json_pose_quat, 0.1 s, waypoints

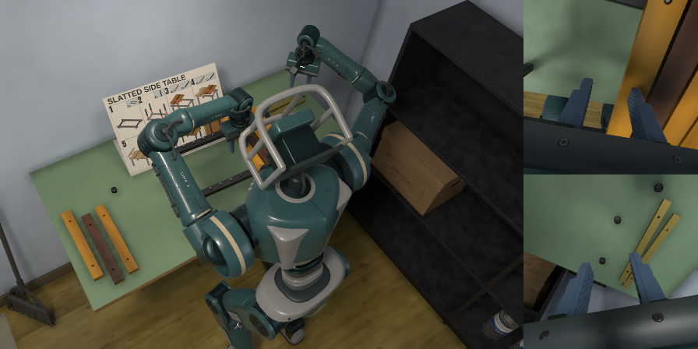R 421 -407 274, 1 -1 -100, 82 58 0, 42. L 359 -86 229, -1 -1 -100, -14 -99 1, 42. Base. Camera -384 540 1416, 41 -42 -81, -64 -77 7
{"right": {"position": [0.421, -0.407, 0.274], "rotation": [0.005, 0.460, 0.888, 0.000], "gripper": 0.042}, "left": {"position": [0.359, -0.086, 0.229], "rotation": [0.004, 0.997, -0.073, -0.003], "gripper": 0.042}, "base": [0.000, 0.000, 0.000]}

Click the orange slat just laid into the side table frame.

{"right": {"position": [0.422, -0.407, 0.273], "rotation": [0.004, 0.462, 0.887, 0.000]}, "left": {"position": [0.359, -0.084, 0.241], "rotation": [0.000, 0.997, -0.073, -0.003]}}
